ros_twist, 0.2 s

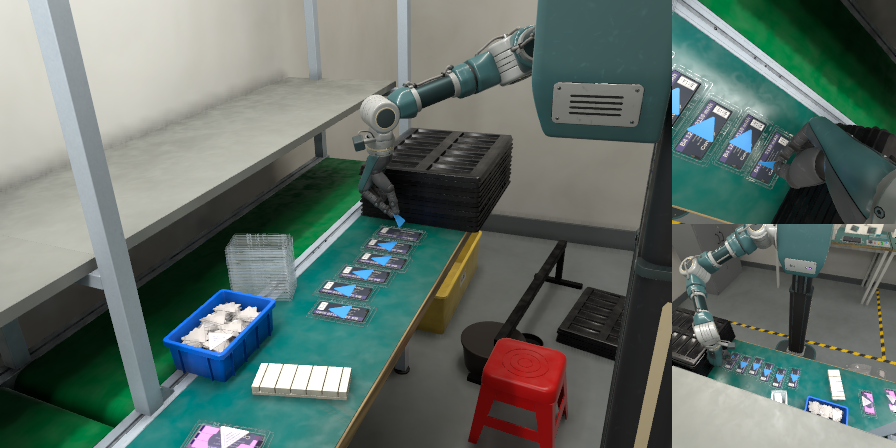R 438 -238 64, -58 2 -81, 81 -9 -58, 0, tips 15 39 124, 17 51 125, 6 45 65, -10 42 57, -22 41 52. Base. Camera 9 900 598, 41 -81 -42, -90 -42 -6

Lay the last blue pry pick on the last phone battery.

twist: {linear: {x: -0.003, y: -0.022, z: -0.039}, angular: {x: -0.02, y: 0.02, z: -0.06}}
gripper: {position: 0.001}
thumb: {thumb_x: 0.000, thumb_y: 0.000, thumb_z: 0.000}
index: {index_x: 0.000, index_y: 0.000, index_z: 0.000}
middle: {middle_x: 0.000, middle_y: 0.000, middle_z: 0.000}
ring: {ring_x: 0.000, ring_y: 0.000, ring_z: 0.000}
little: {little_x: 0.000, little_y: 0.000, little_z: 0.000}
cmd_vel: {linear: {x: 0.000, y: 0.000}, angular: {z: 0.00}}
